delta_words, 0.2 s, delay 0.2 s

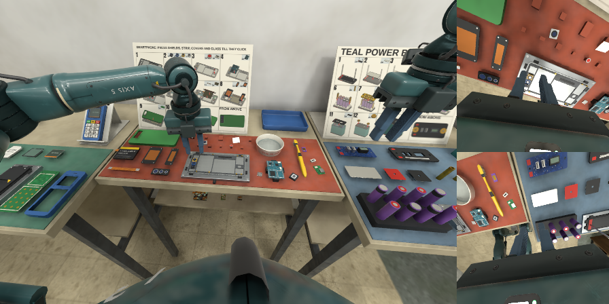R 339 223 296, -1 100 -1, 100 1 -8, 24. L -99 334 373, 1 100 2, 100 -1 8, 27. Base. Camera 385, 0 68 73, 100 0 0

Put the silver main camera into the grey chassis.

R right 0 L right 5 away 28 tipnear 1 ccw 31 B500500500
